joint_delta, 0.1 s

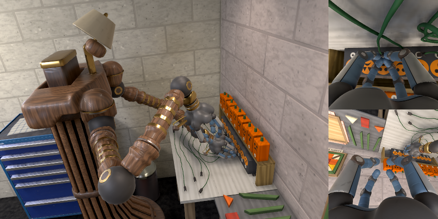R joints 79 91 -59 130 95 -92 -7, 571 -353 411, 42 11 -90, 44 84 31, 35, tips 0 -28 179, 27 0 178, 0 27 178, -27 0 178. L joints 29 55 -94 103 6 -74 28, 793 -35 44, 79 -11 -60, -33 75 -57, 4, tips 0 15 176, 16 -7 177, 1 -8 173, -9 3 173. Torso joints 309. Base. Camera 364 -1204 986, 2 90 -44, 99 -7 -10

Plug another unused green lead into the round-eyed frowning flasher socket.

R500500499500500500500501t500500500i500500500m500500500r500500500 L497501504489503509497496t500490494i483507490m499509494r510497494 B500500500
